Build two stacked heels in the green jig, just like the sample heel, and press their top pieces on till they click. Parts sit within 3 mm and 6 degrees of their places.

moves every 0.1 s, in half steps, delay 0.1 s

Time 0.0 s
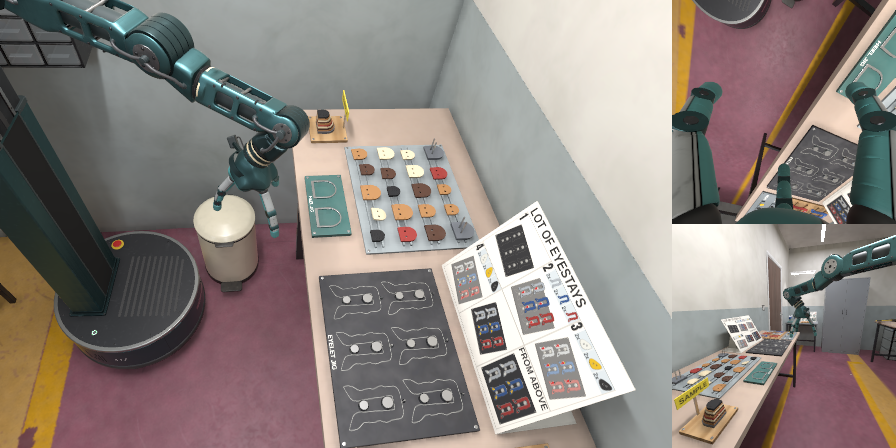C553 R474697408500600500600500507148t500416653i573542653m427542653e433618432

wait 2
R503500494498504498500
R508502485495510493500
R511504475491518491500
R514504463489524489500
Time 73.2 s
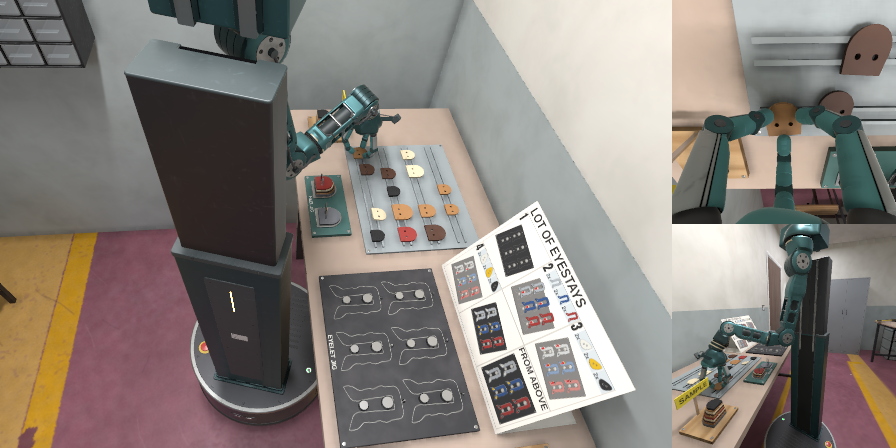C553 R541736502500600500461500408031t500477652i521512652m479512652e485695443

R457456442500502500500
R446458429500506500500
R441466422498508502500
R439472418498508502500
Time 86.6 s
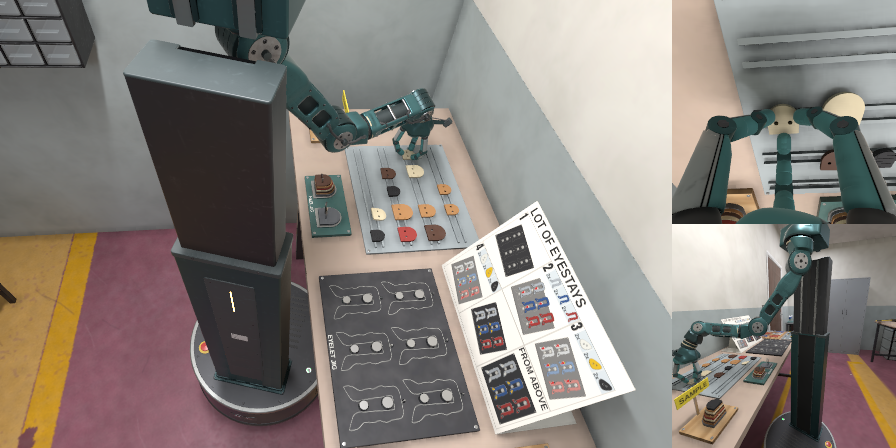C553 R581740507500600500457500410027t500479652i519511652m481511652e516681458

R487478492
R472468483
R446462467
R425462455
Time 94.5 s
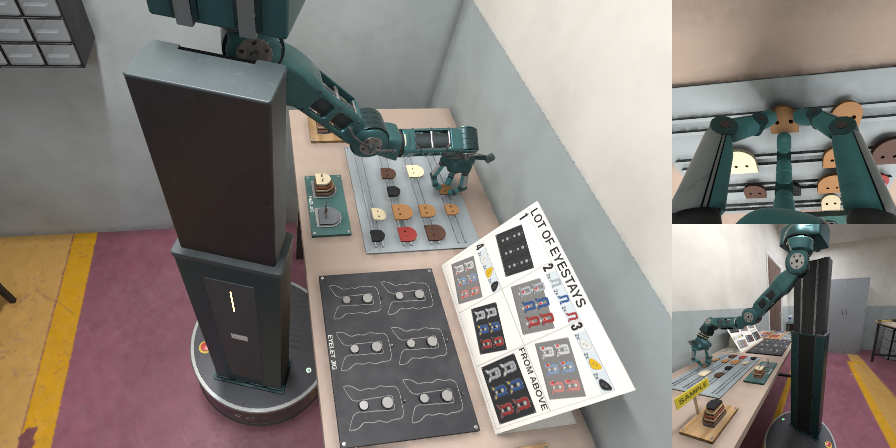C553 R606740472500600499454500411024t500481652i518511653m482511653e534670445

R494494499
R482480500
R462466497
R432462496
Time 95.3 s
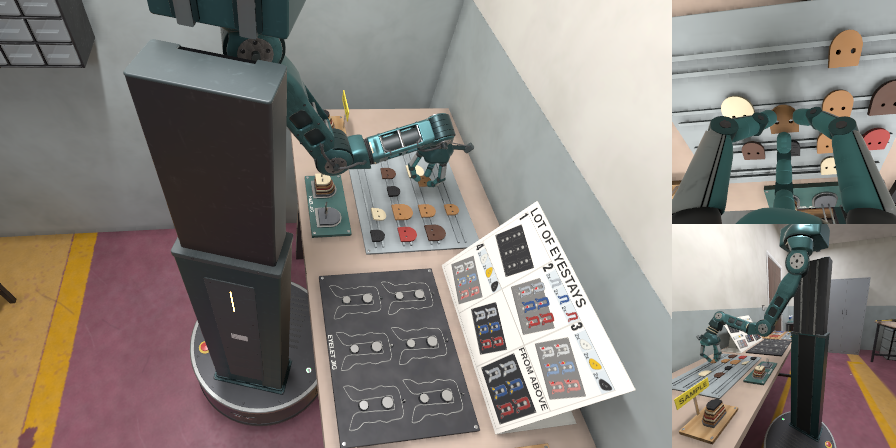C553 R582730470501600500454500411024t500481652i518511653m482511653e510688441

R384484494
R384488494
R384490494
R384490494
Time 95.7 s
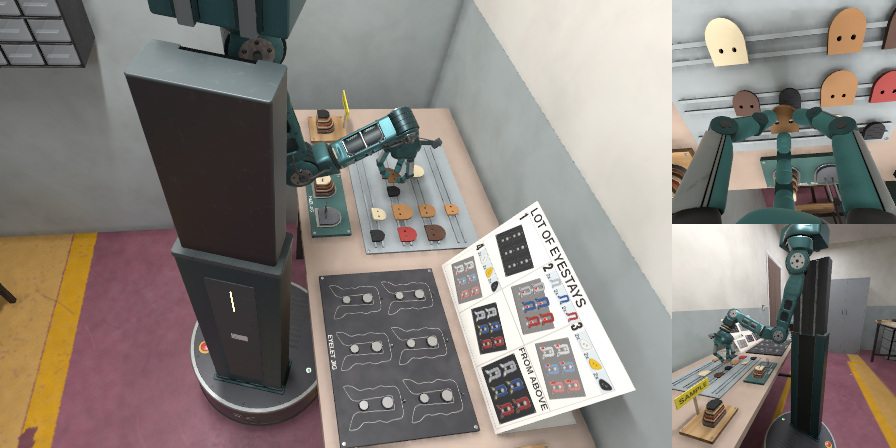C553 R558727469501600499454500411024t500481652i518511653m482511653e491694438

R382492492
R384494492
R386494494
R388494495
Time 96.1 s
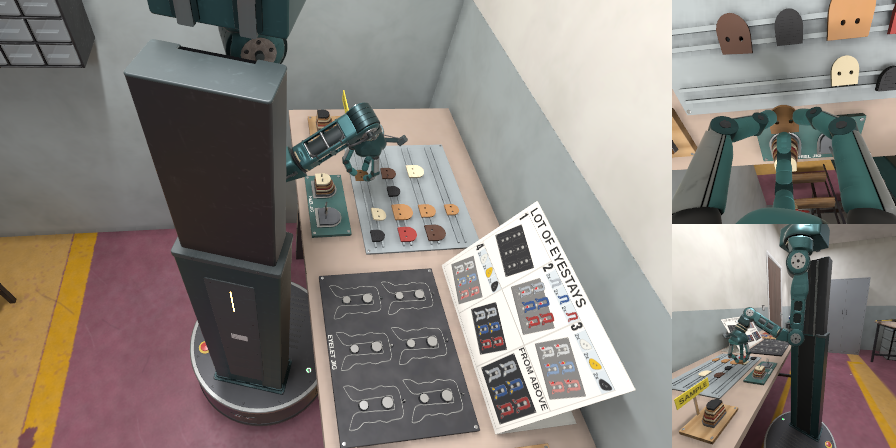C553 R534725467501600499454500411024t500481652i518511653m482511653e470696432

R392496493
R410498493
R434500496
R462500497
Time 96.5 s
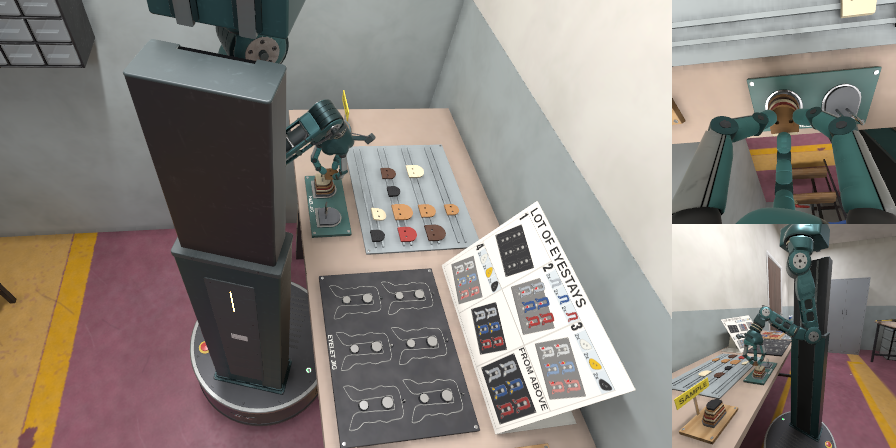C553 R515724465501600499454500411024t500481652i518511653m482511653e453693423

R480500500
hold
hold
hold
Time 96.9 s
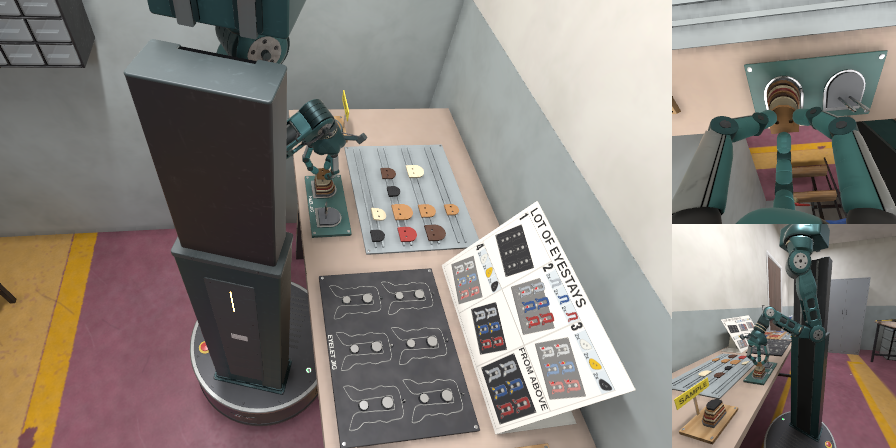C553 R513724465500600499454499411024t500481652i518511653m482511653e451692421

R498504500502500500500
R498508498
R498512498
R500512500
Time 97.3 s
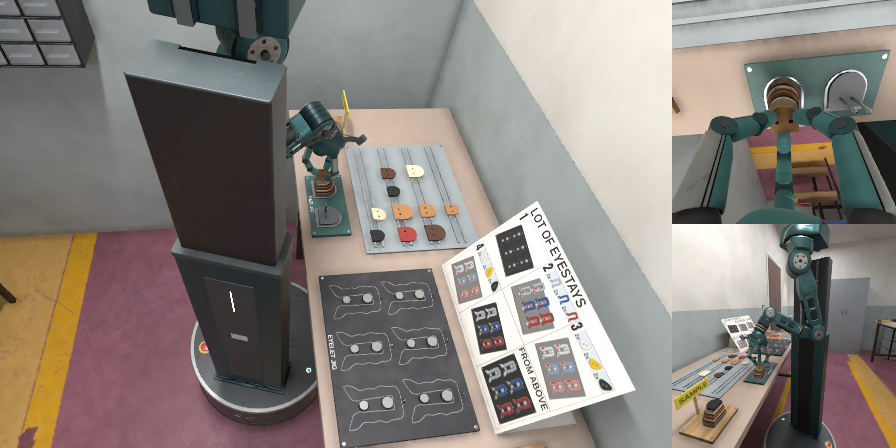C553 R512726465500600500454500411024t500481652i518511653m482511653e450692421

R500512500
R500512500
R500512500
R500508500
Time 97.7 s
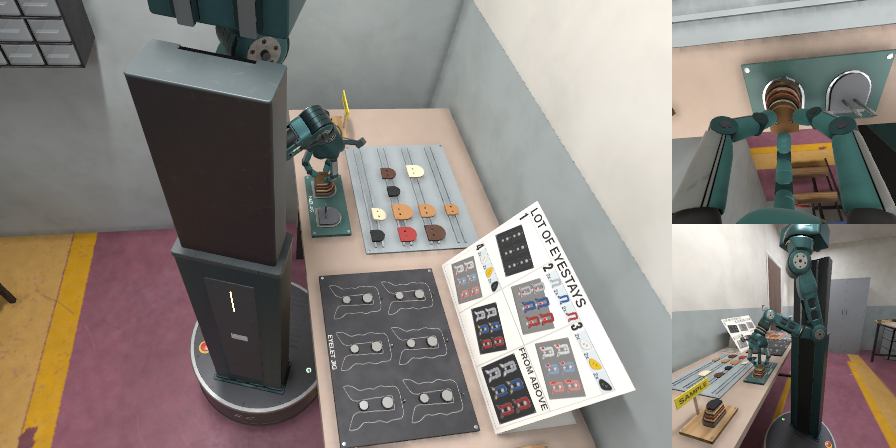C553 R513728465500600500454500411024t500481652i518511653m482511653e449692420

R500504500
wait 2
Rt500506497i490494495m510494495
R500500500t500499498i497498497m503498497
Rt500492500i505503499m495503499
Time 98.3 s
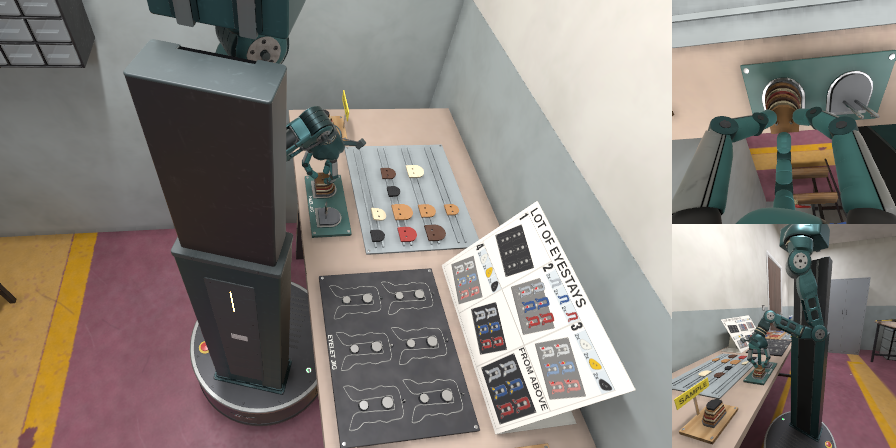C553 R512728465500600500454500411024t500481652i518511653m482511652e449692420

R500498500t500489501i508504500m492504500
R500494500i509505501m491505501
R502488500i505503501m495503501
R510480501
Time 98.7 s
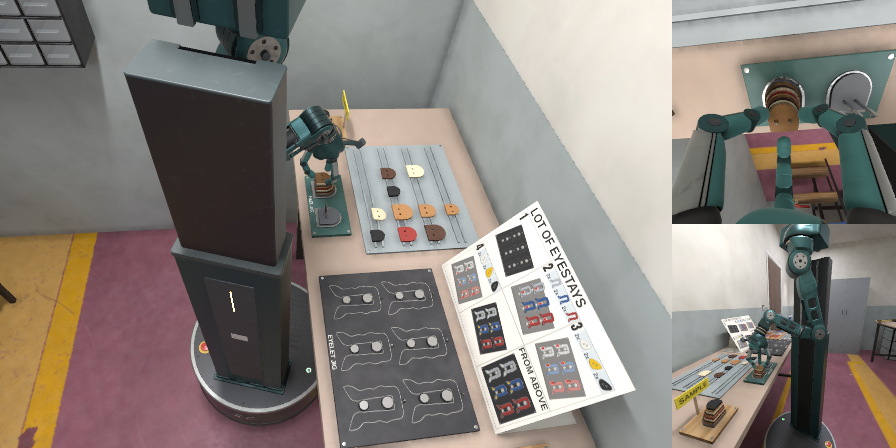C553 R513727465500600500454500411043t500470652i526515652m474515652e449692420

R526476501
R556478501500498500500
R586486502500496500500
R606498503500494500500
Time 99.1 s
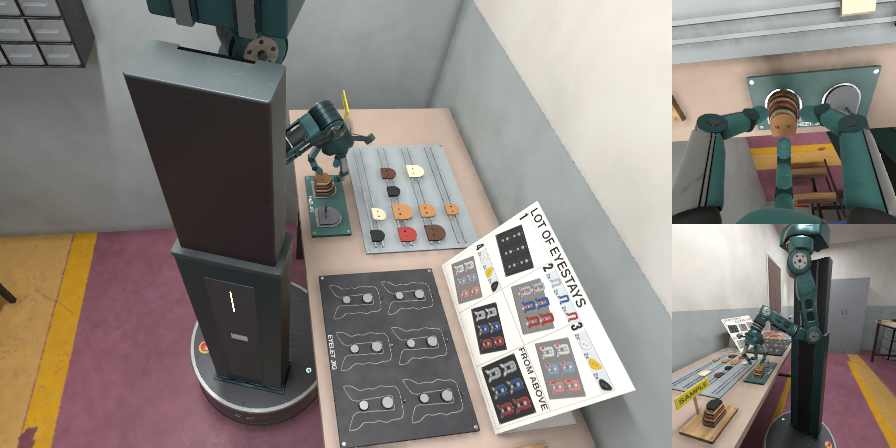C553 R523723465500600501455501411044t500470653i526515653m474515653e460695428

R615510502500490500500
R615520502500490500500
R613526502500492500500
R607536501498494500500
